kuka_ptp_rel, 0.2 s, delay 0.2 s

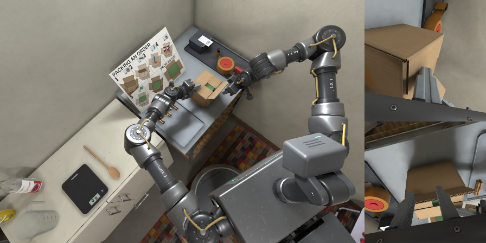R joints 110 36 -106 124 -70 -9 158, 518 -199 178, 36 12 -93, -32 95 0, 38. L joints 87 13 -114 72 0 22 -6, 639 -98 138, 12 -90 -42, 4 -42 91, 0. Torso joints 781. Base. Camera 186 244 1036, 32 -16 -93, -50 -87 -2

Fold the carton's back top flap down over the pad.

R: PTP_REL {A1 0.72, A2 -1.47, A3 0.86, A4 -4.45, A5 -0.27, A6 2.53, A7 -2.49}
L: PTP_REL {A1 -0.04, A2 -0.01, A3 0.00, A4 -0.16, A5 0.02, A6 0.15, A7 0.00}
